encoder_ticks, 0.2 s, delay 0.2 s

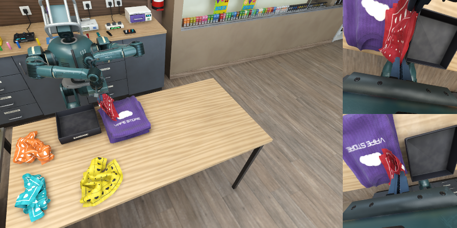R joints 111 -3 -102 67 -60 90 67, 452 75 218, -10 -1 -99, 0 -100 1, 3. L joints 113 32 -92 126 105 -88 93, 329 77 217, 11 0 -99, -1 -100 0, 4. Torso joints 352. Base. Camera 1476 20 1102, -61 33 -72, 43 90 6
3311,2012,887,2809,1360,3066,2813,3,3330,2413,1001,3482,3243,1052,3105,4,352,0,0,2048

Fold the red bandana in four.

3311,2012,887,2809,1360,3066,2813,0,3330,2413,1001,3481,3244,1052,3104,6,352,-2,-30,2048
